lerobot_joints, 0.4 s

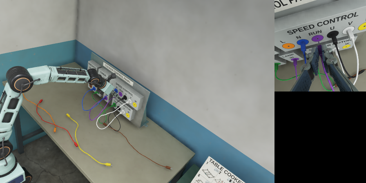R joints -2 17 -14 88 20 32 -23, 704 -79 207, 71 -1 -71, 0 -100 1, 10. Torso joints 150. Base. Camera -176 -845 1072, 68 47 -57, 66 -72 20
{"j1.pos": -2.0, "j2.pos": 16.9, "j3.pos": -14.1, "j4.pos": 88.3, "j5.pos": 20.1, "j6.pos": 31.8, "j7.pos": -22.9, "grip.pos": 7, "t1.pos": 150.1, "forward.pos": 0.0, "left.pos": 0.0, "turn_left.pos": 0.0}

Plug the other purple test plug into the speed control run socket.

{"j1.pos": -1.9, "j2.pos": 18.6, "j3.pos": -14.1, "j4.pos": 85.9, "j5.pos": 20.2, "j6.pos": 32.5, "j7.pos": -22.4, "grip.pos": 0, "t1.pos": 150.1, "forward.pos": 0.2, "left.pos": 0.0, "turn_left.pos": 0.0}
